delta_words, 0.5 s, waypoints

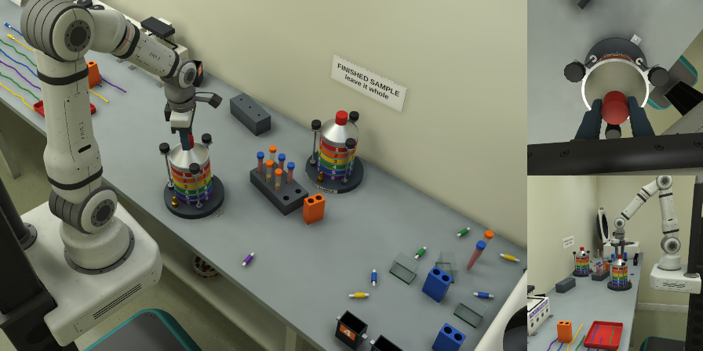R -199 982 1064, 0 100 0, -5 0 -100, 32. Base. Camera 1203, 0 72 69, 100 0 0

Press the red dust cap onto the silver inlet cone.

R up 3 tipaway 0 open 15 B500500500
